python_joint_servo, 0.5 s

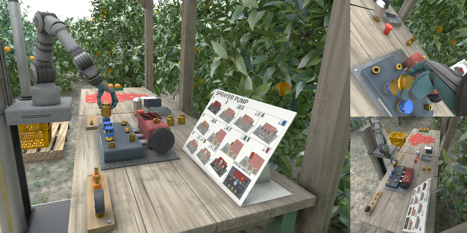R joints 64 18 5 109 38 47 -93, 339 -301 169, -10 -2 -99, 98 17 -11, 36, tips 13 15 104, 20 63 105, 5 63 105. Torso joints 588. Base. Camera 266 -1363 412, 35 90 -27, 94 -35 3
arm.servo_j([1.111, 0.318, 0.094, 1.901, 0.661, 0.825, -1.632])
arm.gripper.move(0.036)
arm.move_thumb(0.013, 0.015, 0.104)
arm.move_index(0.020, 0.063, 0.105)
arm.move_middle(0.005, 0.063, 0.105)
torso.move(0.588)
base.move(0.000, 0.000, 0.000)

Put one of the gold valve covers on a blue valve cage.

arm.servo_j([1.144, 0.330, 0.114, 1.954, 0.744, 0.772, -1.741])
arm.gripper.move(0.022)
arm.move_thumb(0.016, 0.043, 0.096)
arm.move_index(0.018, 0.051, 0.102)
arm.move_middle(0.005, 0.048, 0.101)
